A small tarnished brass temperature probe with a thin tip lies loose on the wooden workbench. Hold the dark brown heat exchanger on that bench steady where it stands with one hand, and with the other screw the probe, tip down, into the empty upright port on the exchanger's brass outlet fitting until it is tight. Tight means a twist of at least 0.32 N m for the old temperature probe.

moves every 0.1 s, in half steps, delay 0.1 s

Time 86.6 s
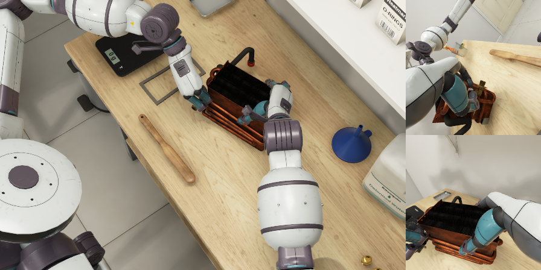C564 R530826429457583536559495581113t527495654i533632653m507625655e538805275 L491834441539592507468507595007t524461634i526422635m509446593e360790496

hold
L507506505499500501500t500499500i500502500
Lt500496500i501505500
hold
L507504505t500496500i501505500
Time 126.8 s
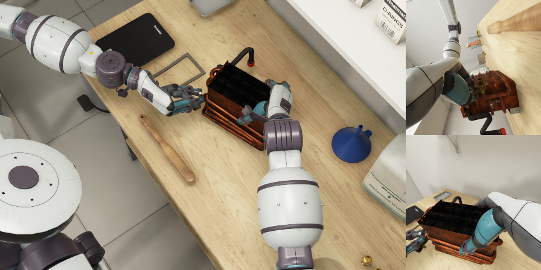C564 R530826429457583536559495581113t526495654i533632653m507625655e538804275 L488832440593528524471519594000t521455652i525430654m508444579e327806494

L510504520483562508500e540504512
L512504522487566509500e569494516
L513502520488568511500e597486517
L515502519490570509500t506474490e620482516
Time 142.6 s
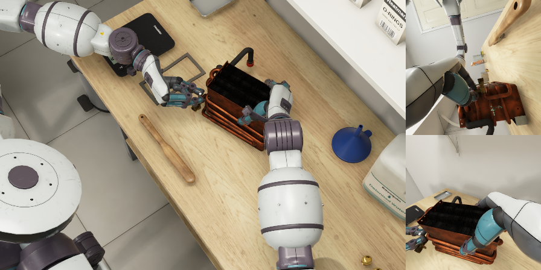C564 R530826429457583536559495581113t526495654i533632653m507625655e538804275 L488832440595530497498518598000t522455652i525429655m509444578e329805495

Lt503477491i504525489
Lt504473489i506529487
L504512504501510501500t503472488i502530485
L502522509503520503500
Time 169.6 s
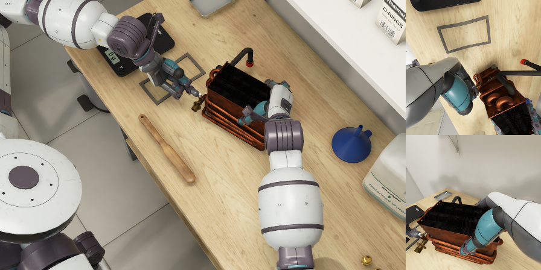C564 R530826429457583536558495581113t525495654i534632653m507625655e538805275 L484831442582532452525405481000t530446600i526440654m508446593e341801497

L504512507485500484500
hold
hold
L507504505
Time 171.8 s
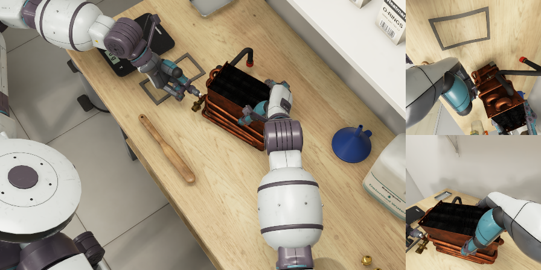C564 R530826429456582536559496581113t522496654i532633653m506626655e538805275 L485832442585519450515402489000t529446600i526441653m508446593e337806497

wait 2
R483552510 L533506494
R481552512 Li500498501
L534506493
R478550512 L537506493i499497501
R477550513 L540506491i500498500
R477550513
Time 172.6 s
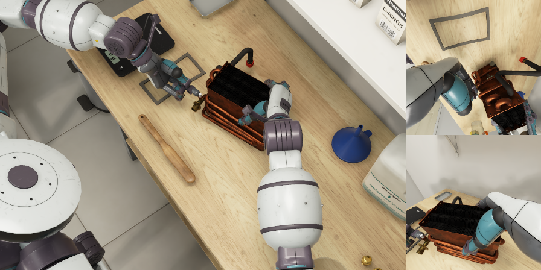C564 R529826430455582537559496580113t520496654i531633652m506626654e538805275 L485832443585519450516402489000t529446600i526440654m508446593e337806497

Rt502529503 Li500497501
Li499496501
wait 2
R477550513 L540508491i499495501
R475548514 L543508491
R474548513
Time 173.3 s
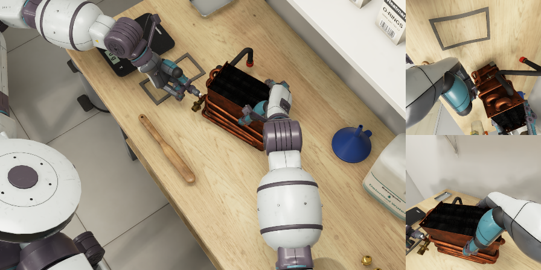C564 R529826430455581537560496580113t518497654i530633652m506626654e538805275 L485832442585519450516402489000t529446600i526441653m508446593e337806497

R472546514 L546508491
R472546514
R471546516 L547508489i499494501
hold
Li499493502
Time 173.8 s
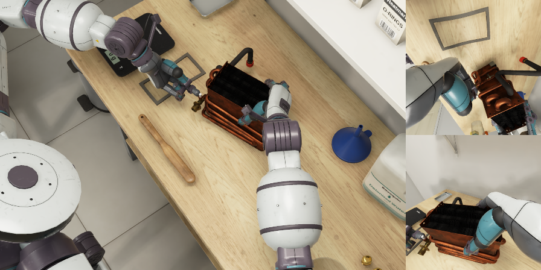C564 R529826430455581538560496580112t516498654i529634652m506627654e538805275 L485832442585519450516402489000t529446600i526441653m508446593e337806497

R472546514 Li499492502
hold
Li499491502
L549508491i499490502
R471546513
L550508492i499489503
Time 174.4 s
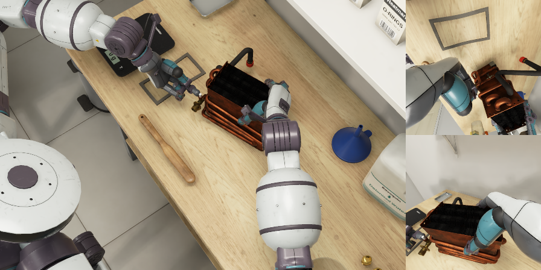C564 R529826430455581538561496580112t516498654i529635652m506627654e538805275 L485832443585519450516402489000t529446600i526440654m508446593e337806497

L549508491
R470544511 L547508489499500496500i499489503
L546508488
Li499490502
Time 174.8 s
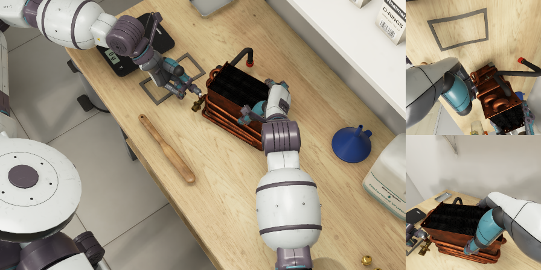C564 R529826430455581538561496579112t516499654i529635651m506627654e538805274 L486832444585519450516402489000t529446600i525438654m508446593e338806497

hold
Li499498500
L506500500i499500500
Li500501499
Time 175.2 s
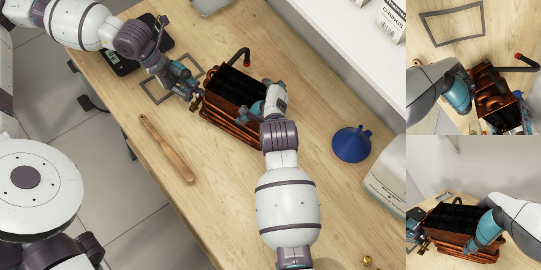C564 R527826430455581537560496580112t519499654i531635652m507627654e538805275 L491832442585518450515402489000t529445600i524430656m508446593e342805498

R484544509 L500500506i500503499e493496498
R487544509e502504517 L492500510i501505498e486496497
R490544509 L482500519i501508498
R491544508 L475500526i502509497
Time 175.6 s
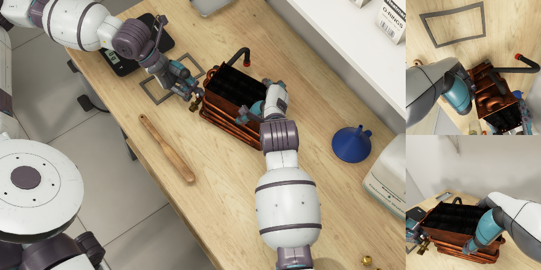C564 R527826430456582537559496580112t520498654i532634652m508627655e538804275 L490832443585518450514402489000t529445600i524432656m508446593e341805497

R494546508 L472504528i501508497
R497546508 L473506527i500502499
L478506523i500499500
L486506518
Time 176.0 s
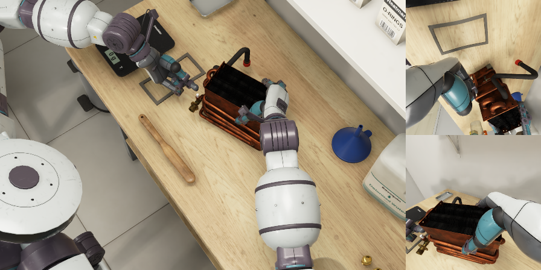C564 R528826430456582537559495581112t521498654i532634652m508626655e538804275 L483832447585517450514402489000t529446600i526441653m508446593e333807496

hold
R497546508
hold
hold
R498534507t500514502i498487504m499494500 L497498511
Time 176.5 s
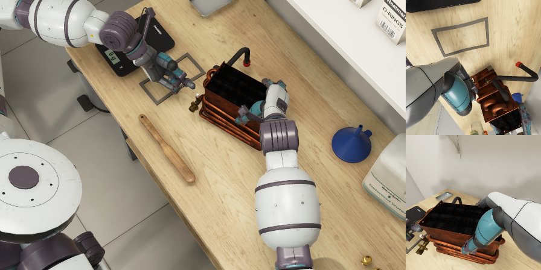C564 R528826430456582537559495581112t522498654i532634652m508626655e538804275 L481832448585518450514402489000t529446600i526441653m508446593e330808495

R501520507t499500500i501500500m500500501 L488490516
R504508507t500500501i500499500m500501500 L475478523
R506498503t500501501 L463468525
R504496502m500501499 L453460529
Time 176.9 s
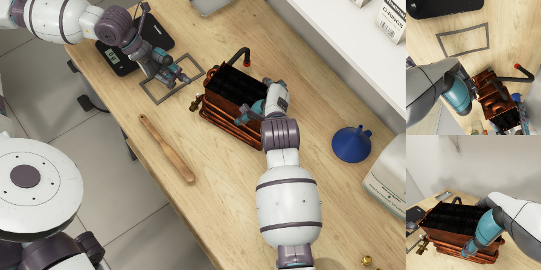C564 R528826430455582536559497581119t521490653i533636651m508627655e538804276 L477828452585518450514402489000t529446600i526441653m508446593e326808495

Rt500506502m500501500 L449456530
Rm500502500 L452458530
Rt501510503 L458462528
Rt501512503i499498501 L469472523
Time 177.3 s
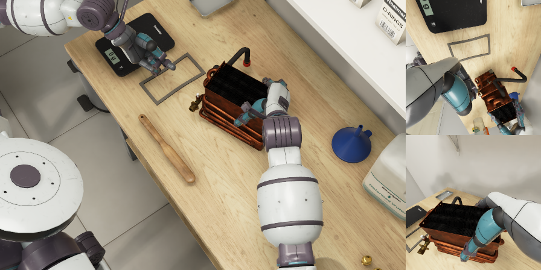C564 R528825430454582534559499581119t521487652i533635652m508629655e538804276 L467819458585518451514402489000t529446600i526441653m508446593e316809491

Rt501513503 L480482513
Rt501513503 L491494508
Rt501510502
Ri499498501 L501502501
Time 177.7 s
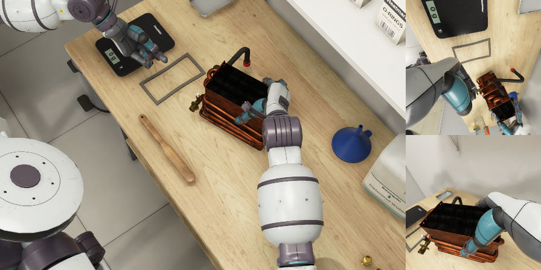C564 R528825430454582534558499581118t522494654i533635652m508630655e538804276 L463816460585518450514402489000t529446600i526441653m508446593e312810490

Rt500508502
Ri499497501
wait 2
Rt500510502i499496502
Rt500511502
Ri499495502 L500500500
Rt499509501 L499498499
Rt499508501
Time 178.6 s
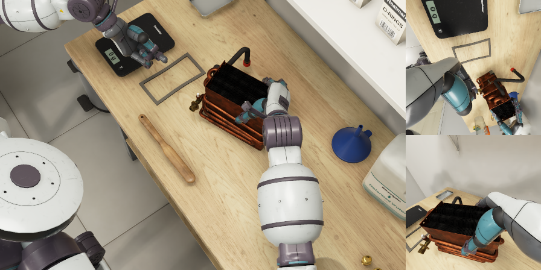C564 R528825430454582534558499581116t522496654i532635652m508630654e538804276 L462816460585518450514402489000t529446600i526441653m508446593e312810490

L500500500
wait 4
Ri499495502
hold
R504500502t500505501
R504498502t500504500
R504494502t499503500
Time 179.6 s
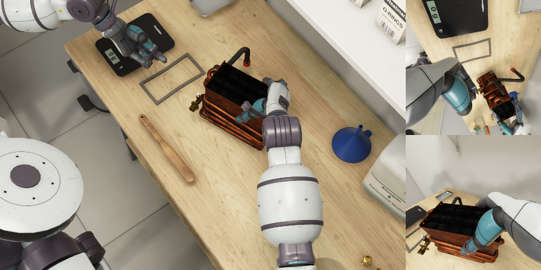C564 R528825430454582534559499581115t522497654i532634652m508630654e538804276 L462815460585518450514402489000t529446600i526441653m508446593e312810489

R506490500t499503500
R509484498
R510476496
R513466494t500502500i500501499e499484499
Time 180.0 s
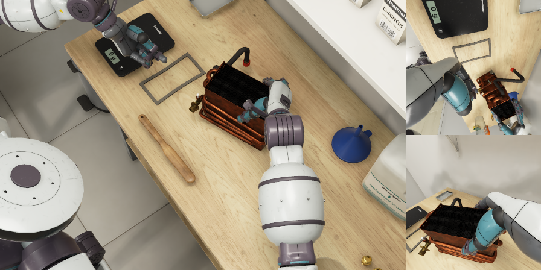C564 R529823430454582534559500581113t521497654i531630653m508630654e538803277 L462815460585518450514402489000t529446600i526441653m508446593e312810489

R516458491i501503498e496480496
R522446485t501501500i501504498e496478496
R526436481i501506498e496480496
R531428480t500496500i500506498e496478498
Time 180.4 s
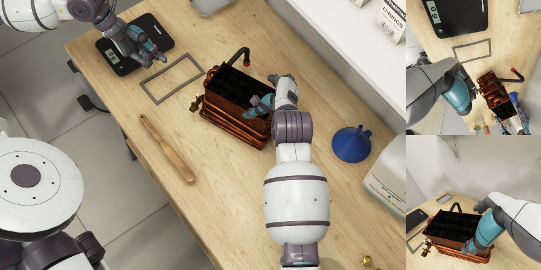C564 R533813427453582534558500581110t522499654i532628654m508630654e538800276 L462815460585518450514402489000t529446600i526441653m508446593e312810489

R529432479t500490499i499503499m499500500e494474497
R523442484t500490499i498499500m498500500e496480498
R516458488t500493499i498497501e497486500
R509482495t500497499
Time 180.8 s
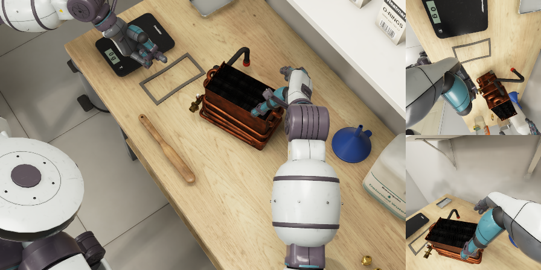C564 R538799423453582534558500581119t522488653i531631653m507630654e537795275 L462815460585518450514402489000t529446600i526441653m508446593e312810489

R504494499
hold
Rt500499500
hold
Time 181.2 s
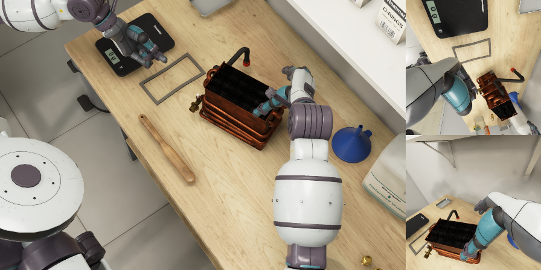C564 R539798423453582534558500581119t521487652i530630653m506630654e537794275 L462816460585518450514402489000t529446600i526441653m508446593e312810489

hold
hold
hold
hold
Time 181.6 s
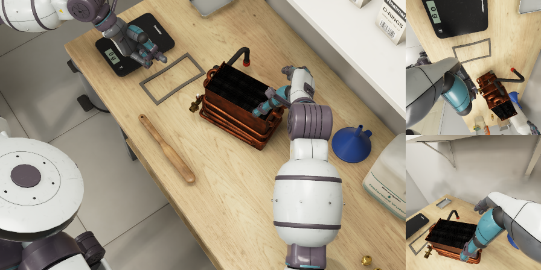C564 R539798423453582534558500581119t521486652i530630653m506630654e537794275 L462816460585518450514402489000t529446600i526441653m508446593e312810489

hold
hold
hold
hold
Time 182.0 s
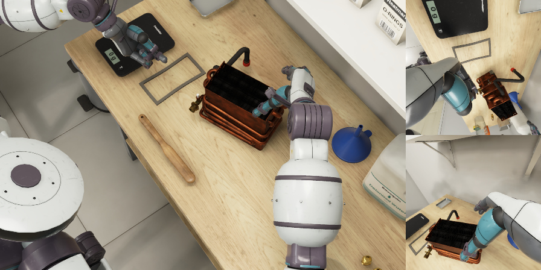C564 R539798423453582534558500581119t521486652i530630653m506630654e537794275 L462816460585518450514402489000t529446600i526441653m508446593e312810489

done
